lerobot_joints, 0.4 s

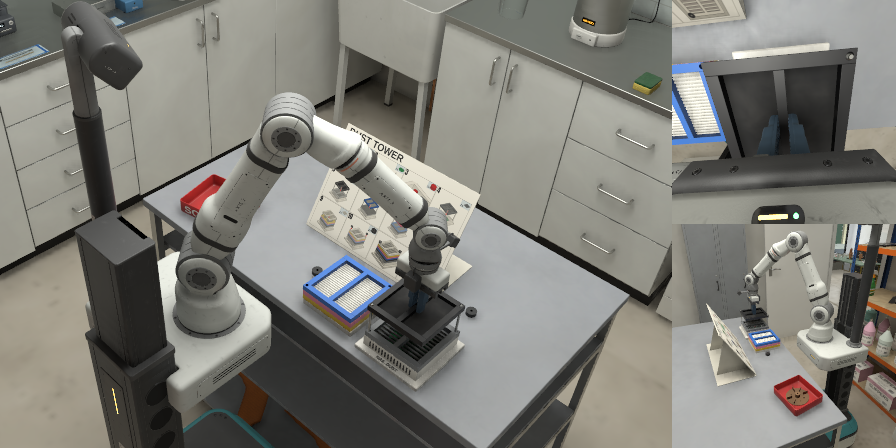R joints 49 20 113 0 47 -50, 364 -355 995, 0 0 -100, 1 -100 0, 11. Torso joints 513. Base. Camera -716 -1026 2283, 58 50 -65, 68 -73 6
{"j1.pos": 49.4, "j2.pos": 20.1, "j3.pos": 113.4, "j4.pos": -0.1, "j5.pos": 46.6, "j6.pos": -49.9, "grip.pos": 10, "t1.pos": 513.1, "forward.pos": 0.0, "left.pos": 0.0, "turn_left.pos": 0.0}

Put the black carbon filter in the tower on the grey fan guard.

{"j1.pos": 49.4, "j2.pos": 23.9, "j3.pos": 115.2, "j4.pos": -0.1, "j5.pos": 41.1, "j6.pos": -49.9, "grip.pos": 7, "t1.pos": 513.1, "forward.pos": 0.0, "left.pos": 0.0, "turn_left.pos": 0.0}
